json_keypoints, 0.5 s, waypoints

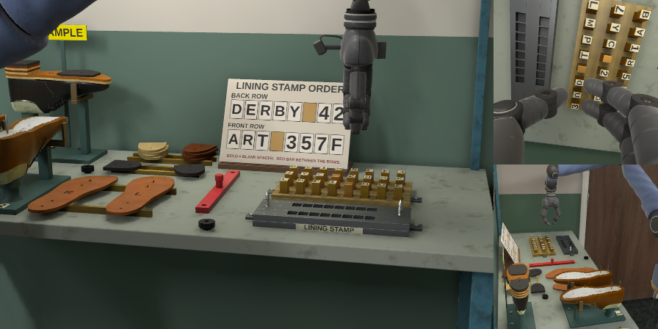R 475 -877 972, 1 1 -100, 100 -5 0, 17, tips 0 -21 175, 15 19 177, -15 19 177. Base. Camera -1084 -784 1294, 96 7 -25, 7 -100 -1
{"arm": {"points": [474.2, -878.1, 1092.4, 456.3, -875.7, 972.3, 493.4, -877.7, 972.5], "thumb": [0.0, -20.5, 175.1], "index": [15.2, 19.2, 176.8], "middle": [-15.2, 19.2, 176.8]}, "base": [0.0, 0.0, 0.000]}

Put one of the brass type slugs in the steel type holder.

{"arm": {"points": [474.3, -896.9, 1085.6, 452.5, -895.3, 965.6, 496.4, -900.2, 965.7], "thumb": [0.0, -23.4, 176.1], "index": [15.2, 22.9, 177.6], "middle": [-15.2, 22.9, 177.6]}}
